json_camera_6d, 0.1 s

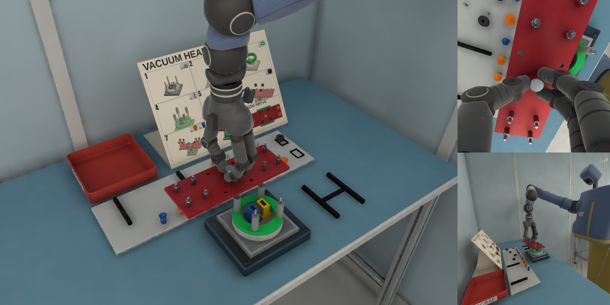R -1 32 876, 2 79 61, 75 39 -53, 8, tips 0 -16 176, 15 15 178, -15 14 177. Base. Camera 755, 0 -78 -63
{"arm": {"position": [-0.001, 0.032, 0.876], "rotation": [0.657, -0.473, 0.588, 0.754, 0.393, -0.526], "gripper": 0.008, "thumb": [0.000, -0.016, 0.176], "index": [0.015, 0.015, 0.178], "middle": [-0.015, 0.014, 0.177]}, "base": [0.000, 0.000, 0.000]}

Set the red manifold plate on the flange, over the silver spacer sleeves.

{"arm": {"position": [0.046, 0.044, 0.860], "rotation": [0.657, -0.472, 0.588, 0.753, 0.381, -0.536], "gripper": 0.000, "thumb": [0.000, 0.006, 0.165], "index": [0.015, -0.005, 0.170], "middle": [-0.015, -0.002, 0.170]}, "base": [0.000, 0.000, 0.000]}
